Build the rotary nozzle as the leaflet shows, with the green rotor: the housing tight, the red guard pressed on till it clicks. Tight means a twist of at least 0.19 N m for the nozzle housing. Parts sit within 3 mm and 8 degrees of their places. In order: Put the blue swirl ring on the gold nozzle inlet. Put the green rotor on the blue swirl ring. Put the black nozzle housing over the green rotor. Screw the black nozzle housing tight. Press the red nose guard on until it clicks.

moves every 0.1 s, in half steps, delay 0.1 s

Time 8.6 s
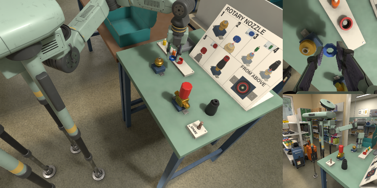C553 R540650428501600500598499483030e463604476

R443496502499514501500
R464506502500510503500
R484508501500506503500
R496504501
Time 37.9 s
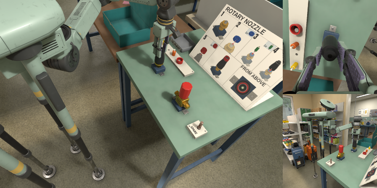C553 R530644429501600501416501445036e456603478

R499500501501616501500e503504500
R499500501501616501500e501498499
R499500501501618501500e501498499
R499502501501616501500e497490497
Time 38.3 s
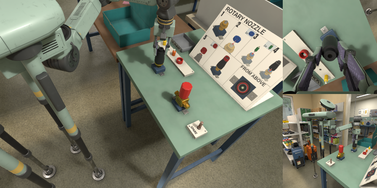C553 R530644429501600500406501535036e456603479

R499502501503616503500
R499502501503616503500e503496497
R500502503503618503500e504500499
R500502503501618501500e500494497
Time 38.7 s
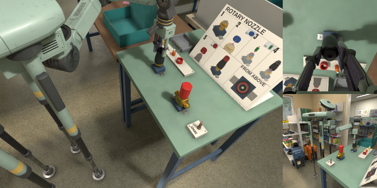C553 R529644429501600500463500593036e456603478

R500502503501618501500e501500499
R501502501501610501500
R501502501501570501500
R501502501503526500500
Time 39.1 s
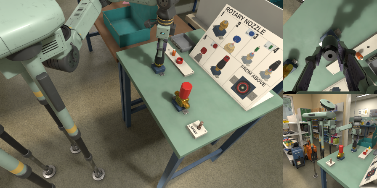C553 R529644429500600500533500595036e457605479

hold
hold
R501502501500498500510
R501502501500488500500
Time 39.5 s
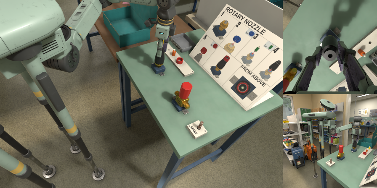C553 R529644429500600500535500594036e457605479

R501502501501448499500
R500500500501408499500
R499498499500390500500
R499498499499384499500e482454489
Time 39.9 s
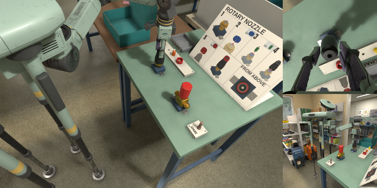C553 R529644429500600501481499598046e456600478

R500500500500384497500
R500500500500384497500e492478494
R500500500499382499500e497490497
R500500500499382499500e501504501
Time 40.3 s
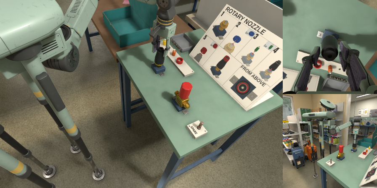C553 R529644429500600501414500551046e453594476

R499500501500386500500e499496499
R500500500499386499500e501506501
R500500500499382499500e499496499
R500500500499382499500e501504501
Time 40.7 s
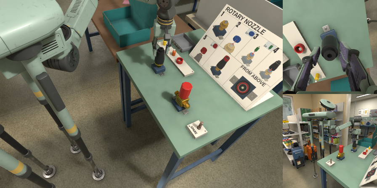C553 R529644429500600500404500471046e453594476

R500500500500384500500e499494499
R500500500500382500500e503504500
R500500500501384499500e497492497
R500500500500384497500e501504501
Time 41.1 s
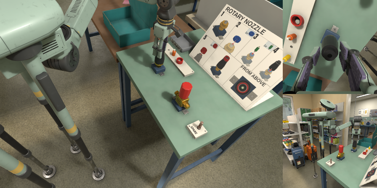C553 R529644429500600501457500410046e453594476

R500500500499384499500e501504501
R500500500499382499500e503510503
R500500500500382500500e501498499
R500500500500392500481e503504500
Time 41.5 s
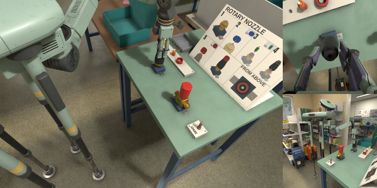C553 R529644429500600500528500404046e453595476

R500500500500432500500
R500500500500484500500
R500500500500544500500
R500500500500590500500e513540512
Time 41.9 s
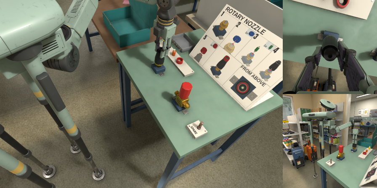C553 R529644429500600501553501415037e454596477

R500500500500612500500
R500500500500616500500
R500500500501618501500e504510502
R500500500501616501500
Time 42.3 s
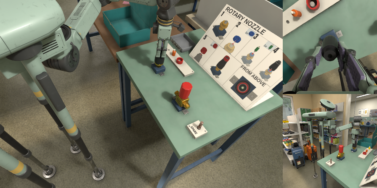C553 R530644429500600501474501403036e456603478

R500500500501616501500e499494499
R500500500500616503500e500498500
R500500500500616503500e496488498
R500500500501618501500e500500500
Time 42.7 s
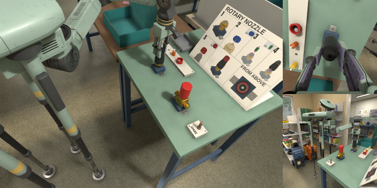C553 R530644429500600500411500454036e456602478

R499500501501618501500e499496499
R499500501500618503500e500502500
R499500501500616503500e503504500
R499500501501618501500e501498499
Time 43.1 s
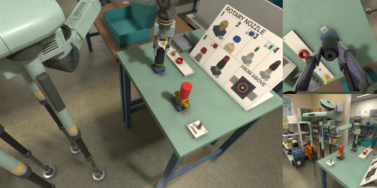C553 R530644429500600500406500535036e456603478

R499500501501616501500e501498499
R499500501501614501500e499494499
R499500501501618501500
R499500501501616501500e501496499
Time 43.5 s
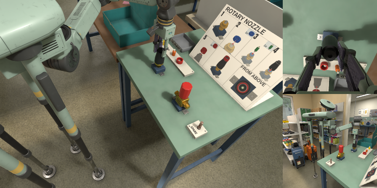C553 R530644429501600500463500593036e456603479

R499500501503616503500e503496497
R499500501501610501500
R500500503501568501500
R500500503501528501500
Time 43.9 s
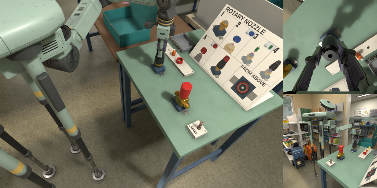C553 R529644429500600500533500594036e457605479

hold
hold
R499500501500498500510
R500500500501488499500
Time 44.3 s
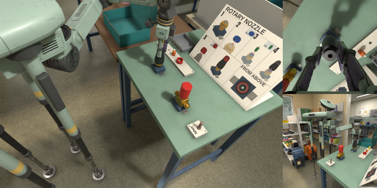C553 R529644429500600500535500594036e457605479

R500500500501450499500
R500500500500408500500
R500500500499386499500
R500500500499382499500e482454489
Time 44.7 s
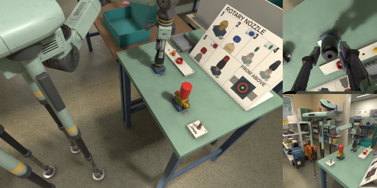C553 R529645429500600501480499598046e455600478

R500500500499386499500
R500500500499382499500e491472492
R500500500499384499500e497490497
R500500500500386500500e501500499
